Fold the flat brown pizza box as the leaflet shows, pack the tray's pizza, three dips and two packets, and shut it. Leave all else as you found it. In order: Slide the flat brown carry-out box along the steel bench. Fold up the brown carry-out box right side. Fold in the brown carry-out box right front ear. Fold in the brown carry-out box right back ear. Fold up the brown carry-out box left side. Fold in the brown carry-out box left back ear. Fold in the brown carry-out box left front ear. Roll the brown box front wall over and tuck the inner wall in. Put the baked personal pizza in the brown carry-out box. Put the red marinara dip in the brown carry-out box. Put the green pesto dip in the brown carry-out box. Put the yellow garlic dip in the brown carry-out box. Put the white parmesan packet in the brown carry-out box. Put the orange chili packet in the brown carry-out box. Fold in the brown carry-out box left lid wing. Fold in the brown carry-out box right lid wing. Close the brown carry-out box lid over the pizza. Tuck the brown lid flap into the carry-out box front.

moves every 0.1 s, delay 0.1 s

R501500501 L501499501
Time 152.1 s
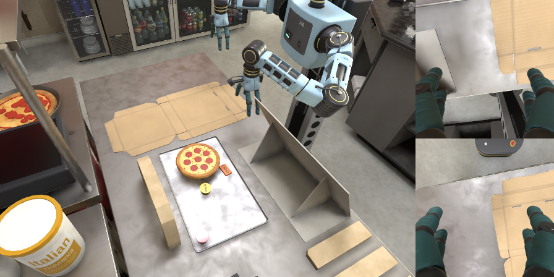C547 R514650549500600500527500404112t519434631i519566631m481566631r481434631e530627617 L539670457500600500473500596112t519566631i519434631m481434631r481566631e603641424

R501498501 L501498501
R501493501e500493499 L501493501e499494501
R501485501e500486499 L501486500e499486500
R501477501e500479499 L501477500e499479500
R501471501e499474498 L501470501e497475501
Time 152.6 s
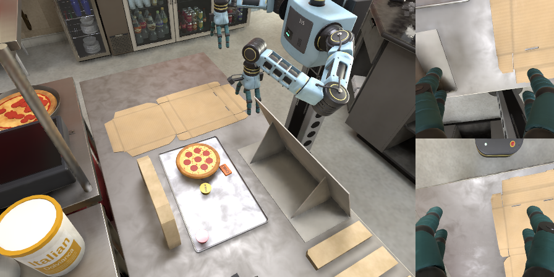C547 R514646549500600500527500404112t519434631i519566631m481566631r481434631e530624617 L539666457500600500473500596112t519566631i519434631m481434631r481566631e602638424

R501467500e499471498 L501467501e497472501
R501469500e500471498 L501469501e498472501
R501471501e500472499 L501471501e499472500
R501474501e500474500 L501474501e499474500
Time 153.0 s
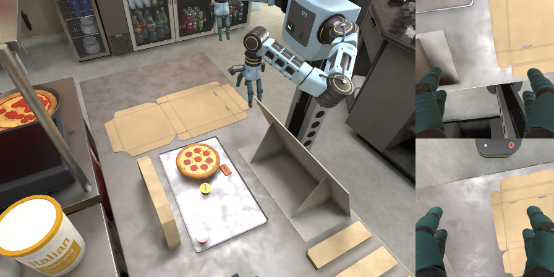C547 R514636549500600500527500404112t519434631i519566631m481566631r481434631e530614616 L539656457500600500473500596112t519566631i519434631m481434631r481566631e602628424

R501475501e500476500 L501475501e499476500
R501476501e500477499 L501476501e499477501
R501475501e500476500 L501475501e499476501
R501473501e500474500 L501473501e499474501
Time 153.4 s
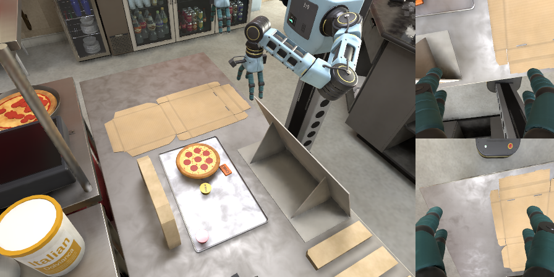C547 R514628549500600500527500404112t519434631i519566631m481566631r481434631e530606616 L539648457500600500473500596112t519566631i519434631m481434631r481566631e602620424

R501472501e500472500 L501471501e499472501
R501471501e500471500 L501470501e499471500
R502473501e500473500 L501472500e499473500
R501474501e500475499 L501474500e499475500
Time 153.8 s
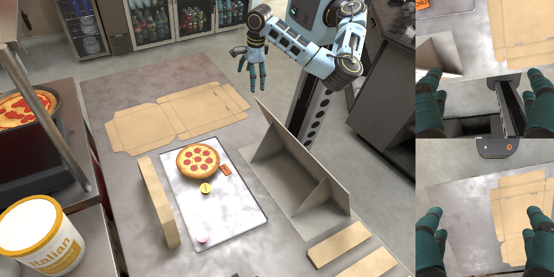C547 R514619549500600500527500404112t519434631i519566631m481566631r481434631e530597616 L539638457500600500473500596112t519566631i519434631m481434631r481566631e602611424

R501477501e500477499 L501477500e499477501
R501482501e500479501 L501482501e501478501
R501489501
hold
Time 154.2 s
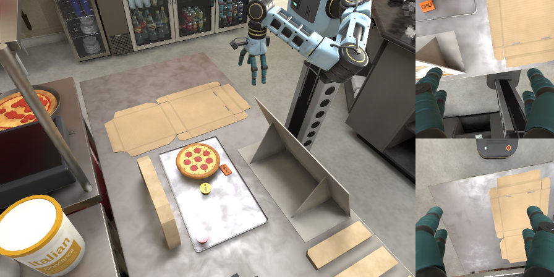C547 R514613549500600500527500404112t519434631i519566631m481566631r481434631e530591617 L539633457500600500473500596112t519566631i519434631m481434631r481566631e602605424

hold
hold
B500500501
B495497510
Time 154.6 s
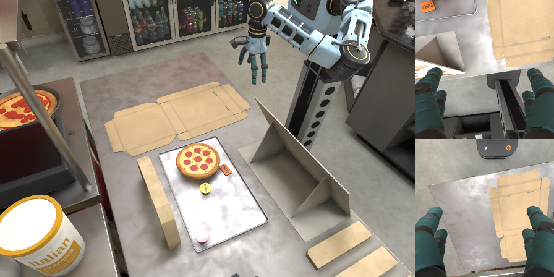C547 R514612549500600500527500404112t519434631i519566631m481566631r481434631e530589617 L539632457500600500473500596112t519566631i519434631m481434631r481566631e603603424

B485491527
B476485543
R507497504 B473482550
B475483546
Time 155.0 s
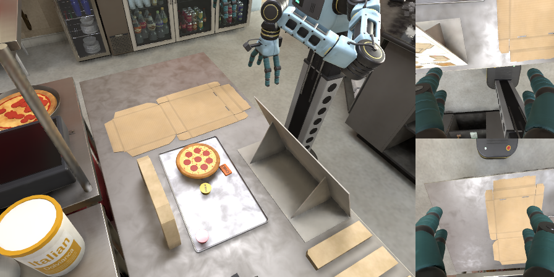C547 R519612544500600500536500407112t519434631i519566631m481566631r481434631e530589615 L553633455500600500464500593112t519566631i519434631m481434631r481566631e616603427

B481488533
L495501499 B492495515
hold
hold
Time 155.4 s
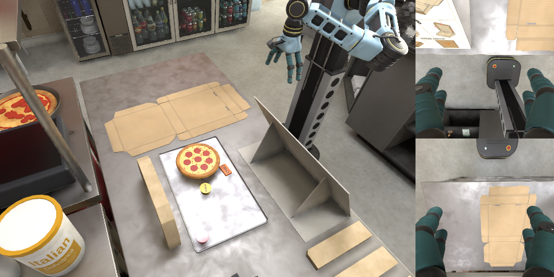C547 R526612543500600500543500410112t519434631i519566631m481566631r481434631e529589611 L566632456500600500457500590112t519566631i519434631m481434631r481566631e634603433

hold
hold
hold
hold
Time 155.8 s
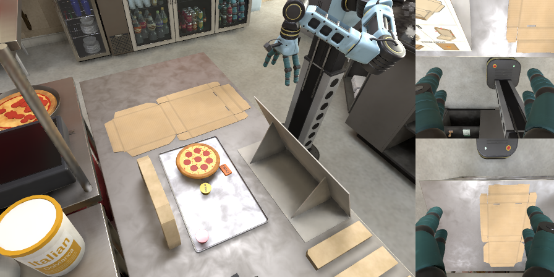C547 R525612542500600500543500410112t519434631i519566631m481566631r481434631e529589611 L565632455500600500457500590112t519566631i519434631m481434631r481566631e634603433

hold
hold
hold
hold
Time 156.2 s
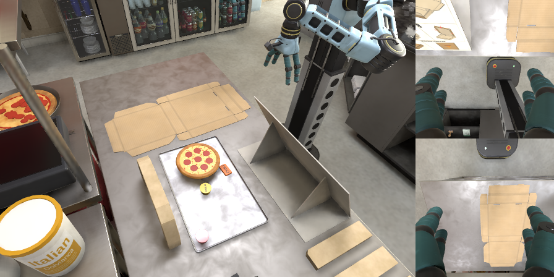C547 R525612542500600500543500410112t519434631i519566631m481566631r481434631e529589611 L565632455500600500457500590112t519566631i519434631m481434631r481566631e634603433

hold
L502499502
L500501504501500500500
L499505509505499499500
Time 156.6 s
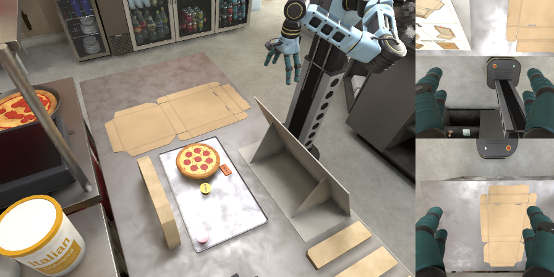C547 R525612542500600500543500410112t519434631i519566631m481566631r481434631e529589611 L565632455500600500457500590112t519566631i519434631m481434631r481566631e634603433

L499509517511498498500
L498513527517497497500e497505502
L498516538524495496500e498506502
L498517548530492495500e498508503
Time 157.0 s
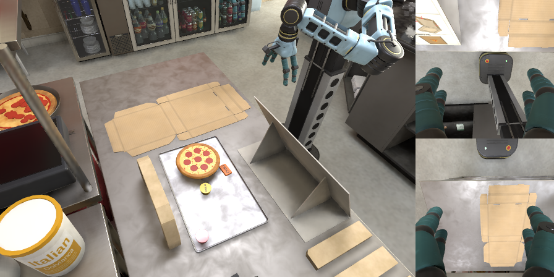C547 R525612542500600500543500410112t519434631i519566631m481566631r481434631e529589611 L565635461503599513455490589112t519566631i519434631m481434631r481566631e633605434

L497515557537488492500e499513504
L495510564543483489500e498515505
L492504567548478484500e499517506
L487494566553472479500e499519507
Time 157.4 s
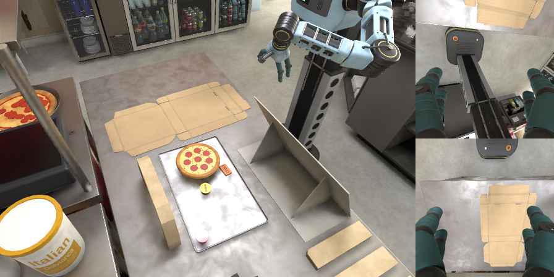C547 R525612542500600500543500410112t519434631i519566631m481566631r481434631e529589611 L564640481508585552441462571112t519566631i519434631m481434631r481566631e633608435

L479486561557467473500e500521508
L468480549560461466500e501523509
L456479531562457458500e502525511
L443486509563453450500e504526512
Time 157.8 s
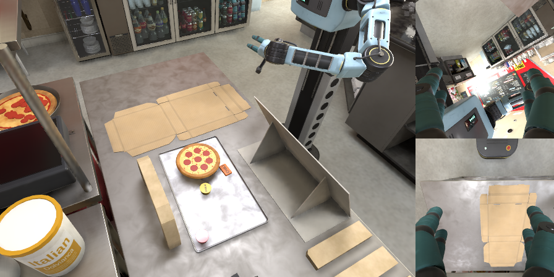C547 R525612542500600500543500410112t519434631i519566631m481566631r481434631e529589611 L555633503496528596407464507112t519566631i519434631m481434631r481566631e633616438

L433502484564451443500e505526513
L426525462565449437500e505528515
L424552444566447434500e504530519
L425578436565446432500e499534524
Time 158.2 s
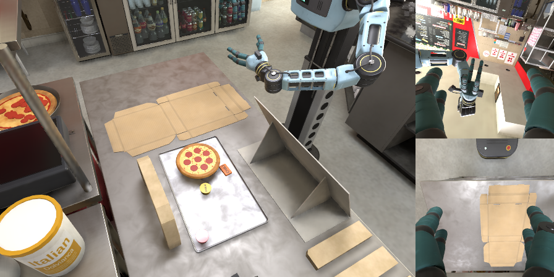C547 R525612542500600500543500410112t519434631i519566631m481566631r481434631e529589611 L530636494445481581422545457112t519566631i519434631m481434631r481566631e633625442

L430601437563445433500e492536531
L438609450554448435500e482536537
L447600473540456439500e473530540
L455576500527471445500e465521539
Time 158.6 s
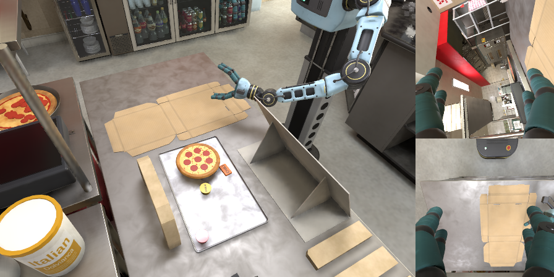C547 R525612542500600500543500410112t519434631i519566631m481566631r481434631e529589611 L508664476406499533490597476112t519566631i519434631m481434631r481566631e631633450

L465551530518488450500e459513539
L475528555514505455500e457507538
L488512574511519460500e456499536
L502501579504531465500e455488528
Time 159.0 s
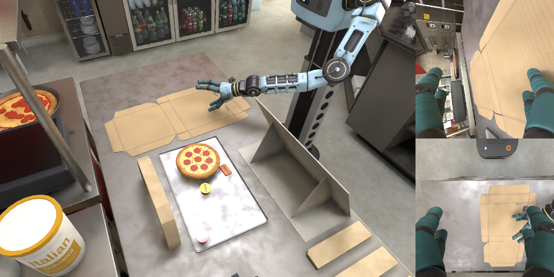C547 R525612542500600500543500410112t519434631i519566631m481566631r481434631e529589611 L496683485414545525546589497112t519566631i519434631m481434631r481566631e619638462

L516498565490541469500e455474515
L527500534475545472500e456463504
L533502496464545474500e460455496
L534500465460540476500e465453493
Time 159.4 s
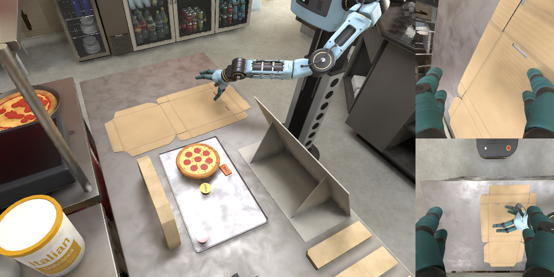C547 R525612542500600500543500410112t519434631i519566631m481566631r481434631e529589611 L504685504456578544564562454112t519566631i519434631m481434631r481566631e603629468

L532495446461533477500e471454493
L529488439465526479500e476458495
L525482440470520481500e481463497
L521480447475515484500e484469499
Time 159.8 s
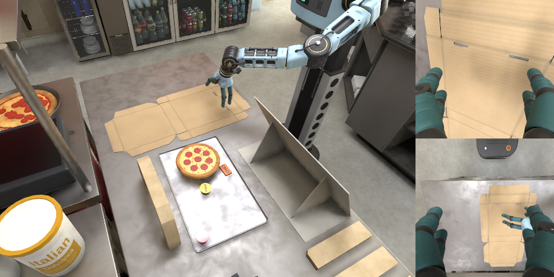C547 R525612542500600500543500410112t519434631i519566631m481566631r481434631e529589611 L513684489484596521552526419112t519566631i519434631m481434631r481566631e597618465

L516482458481510487500e488477502
L511486470487506491500e491483503
L506491481
hold
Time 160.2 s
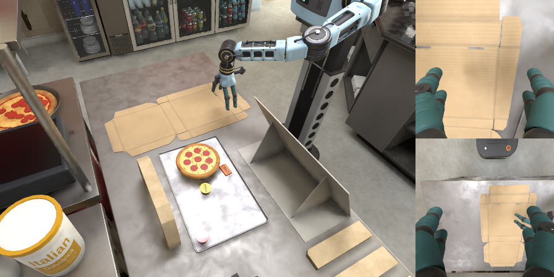C547 R525612542500600500543500410112t519434631i519566631m481566631r481434631e529589611 L517678475499600502544502410112t519566631i519434631m481434631r481566631e593609464

hold
L502499498
hold
L502499500499500500500
R500503499496497498500t500508500i500492500m500492500r500508500 Lt500492500i500508500m500508500r500492500
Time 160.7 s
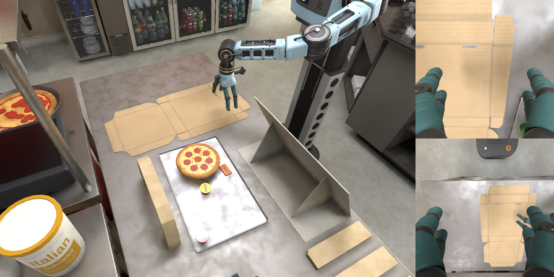C547 R525612542500600500543500410112t519434631i519566631m481566631r481434631e529589611 L517678474500600501544500410112t519566631i519434631m481434631r481566631e593609464

R495514497484487491500t500512500i500488500m500488500r500512500e503513523 Lt500488500i500512500m500512500r500488500
R489525494471479485500t500511500 Lt500488500i500512500m500512500r500488500
R484533494460476482500t500511499i500489499m500489499r500511499 Lt500489500i500511500m500511500r500489500
R483536493453480482500t500511500i500489500m500489500r500511500 Lt500489500i500511500m500511500r500489500
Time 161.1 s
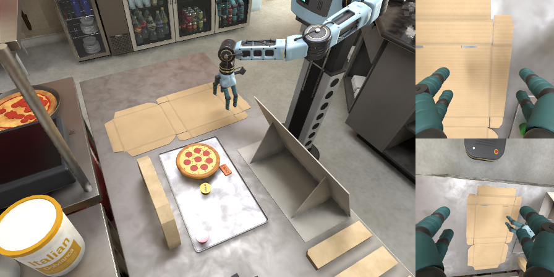C547 R523617540512598482555478419093t519446631i519555631m481555631r481445631e530593617 L518678474500600500544500410093t519554631i519445631m481445631r481555631e593609464

R483538492448488485500t500511500i500489500m500489500r500511500 Lt500489500i500511500m500511500r500489500
R483539491447497490500t500512500i500488500m500488500r500512500 Lt500489500i500511500m500511500r500489500
R484539491448507495500t500512500i500489500m500489500r500511500 Lt500489500i500511500m500511500r500489500
R484540491453515501500t500511500i500489500m500489500r500511500 Lt500489500i500511500m500511500r500489500
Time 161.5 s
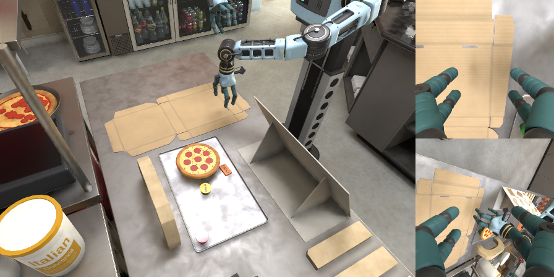C547 R518629536532570436557432454067t519459631i519542631m481543631r481458631e538607633 L517678474500600500544500410068t519541631i519457631m481457631r481543631e593609464

R485540491460524505500t500505500i500495500m500495500r500505500 Lt500495500i500510500m500510500r500490500
R486540490470530509500t500504500i500495500m500495500r500505500 Lt500495500i500505500m500505500r500495500
R486540490481534511500t500501500i500498500m500499500r500502500 Lt500498499
R488538490492533512500t500509499i500486498m500486498r500514498 Lt500490498i500512498m500512498r500488498
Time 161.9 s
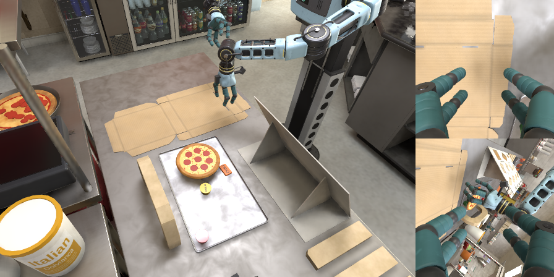C547 R512641532508537407553420473051t519468631i519535631m481535631r481465631e551619645 L517678474500600500544500410050t519533631i519467632m481467632r481533632e593609464

R491531491501528511500t500502499i500497499m500497499r500503499e501496504 Lt500498499i500504499m500504499r500496499
R495523491506521510500t500499500i500499500m500498500r500501500e497500497 Lt500501501i500501500m500501500r500499500
R496517490508516509500e504517489 Lt500504501
R494519490516513509500e509533479
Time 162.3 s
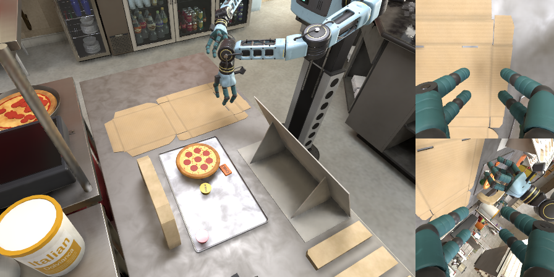C547 R508652529477537410552427456044t519470631i519530631m481530631r481470631e554620647 L517678474500600500544500410043t519530631i519471631m481471631r481529631e593609465

R489524488527512510500e504538465
R485529487539510511500e491529450 Lr500501500
R483530486548504510500e475514436
R484530485553499505500e463497424
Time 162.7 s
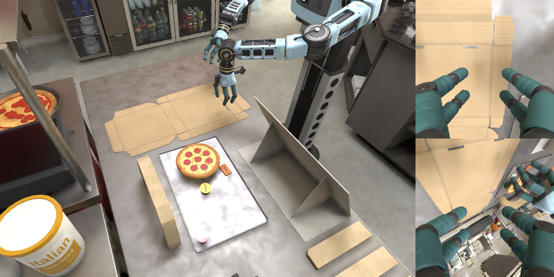C547 R504662525463559428553450432047t519468631i519531631m481531631r481469631e555630638 L518678474500600500544500410046t519531631i519469631m481469631r481531631e593609465

R485528485555495497500
R487525486551495487500
R489520488543499479500
R493516490533504474500
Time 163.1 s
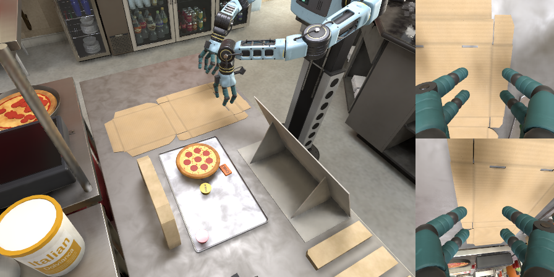C547 R498673522470591471554491417047t519468631i519531631m481531631r481469631e543628613 L517678474500600500544500410046t519531631i519469631m481469631r481531631e593609464

R495512492525509473500
R498508495517510478500
R501503498509507486500
hold
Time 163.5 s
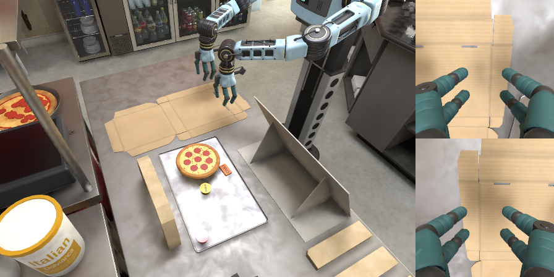C547 R496678520497600498546500411047t519468631i519531631m481531631r481469631e540620587 L517678474500600500544500410046t519531631i519469631m481469631r481531631e593609464

R502499501
hold
hold
hold
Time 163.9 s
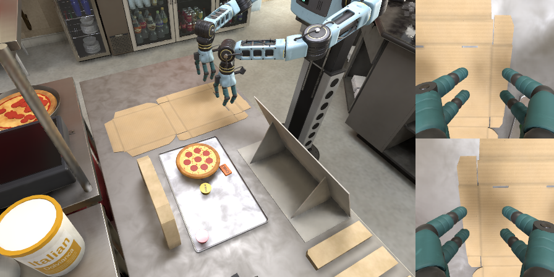C547 R496678520500600500544500410047t519468631i519531631m481531631r481469631e540618583 L517678474500600500544500410046t519531631i519469631m481469631r481531631e593609464

hold
hold
R502499502 L503499501
R503498502 L503498501
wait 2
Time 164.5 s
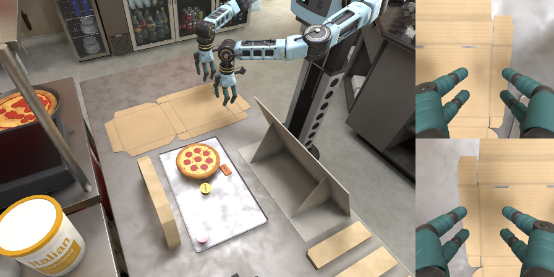C547 R496677520500600500544500410047t519468631i519531631m481531631r481469631e540618583 L518678474500600500544500410046t519531631i519469631m481469631r481531631e593609464

hold
R506518501500500507500 L505517505495500504500
R510536500499500514500 L508535509490500508500
R514549501499499518500 L511548512486500511500
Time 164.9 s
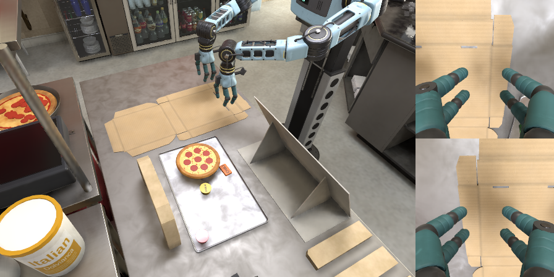C547 R497682520494600500544503410047t519468631i519531631m481531631r481469631e541621585 L519682475497600495544497410046t519531631i519469631m481469631r481531631e594611463

R514549500498499517500 L511549512487501512500
R511540500498499512500 L508540509491501509500
R509530502498499507500 L507529507495501506500
R517517508 L517516510
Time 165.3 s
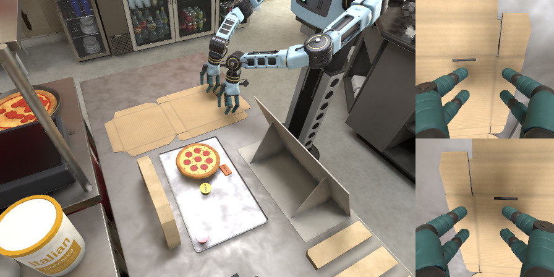C547 R501696519479598499544508411047t519468631i519531631m481531631r481469631e545628588 L521696478486598484544491411046t519531631i519469631m481469631r481531631e598618463

R529508515 L530508515e515503484
R541502521 L541502520
R546501524 L546500523
R547500524501501500500 L547500523i500499500
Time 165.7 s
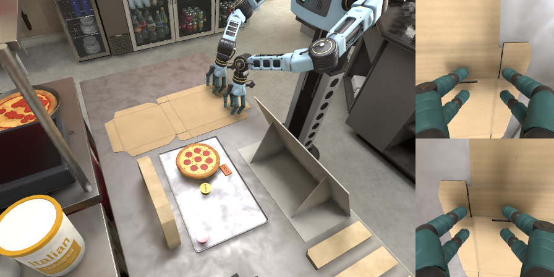C547 R509698524477597498544508411047t519468631i519531631m481531631r481469631e546631595 L530698482484597483544491410046t519531631i519470631m481469631r481531631e602619459

R546501524 L547501523
R545501524 L546501523
R546501524 L546501523
R547501524 L546500523
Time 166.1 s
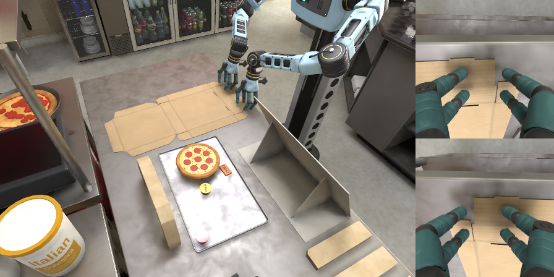C547 R526698532477597498543508410047t519468631i519531631m481531631r481469631e549636608 L547698490484597483544492410046t519531631i519469631m481469631r481531631e610620452

R547501524 L547500523e514503492
R546500524 L547500523
R543499523 L544499522
R532494517 L532495516
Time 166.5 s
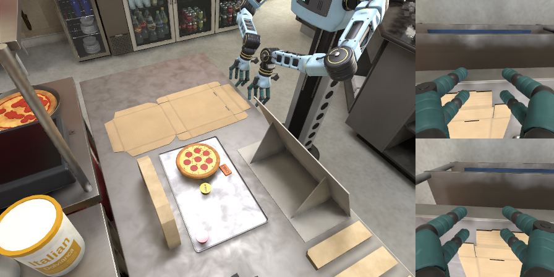C547 R542699539477597498544509410047t519468631i519531631m481531631r481469631e553638616 L562699497484597483544492410046t519531631i519469631m481469631r481531631e615622449

R516489510499500498500 L517489507502501499500
R498485509495500491500 L506485493510501498500
R484482510491499482500 L499482480520501497500
R474480515487499475500 L497480470528501496500
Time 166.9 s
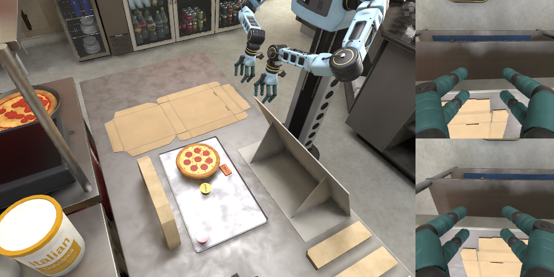C547 R544695542485599494544501410047t519468631i519531631m481531631r481469631e553636622 L566695497486599492543499410046t519531631i519469631m481469631r481531631e620619445

R471479515484499473500 L496479467532501497500
R478483512487499479500 L496483475525501499500
L497489486
R495495503
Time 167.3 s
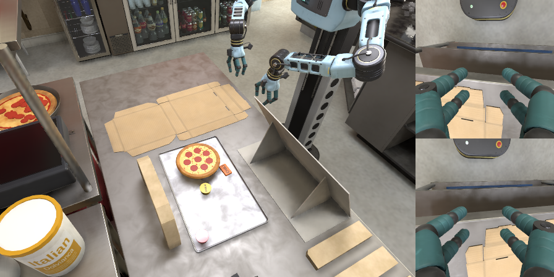C547 R537689546509597479543477412047t519468631i519531631m481531631r481469631e551630632 L565689489490597520542523412046t519531631i519469631m481469631r481531631e631613437

hold
hold
hold
hold
R501500500
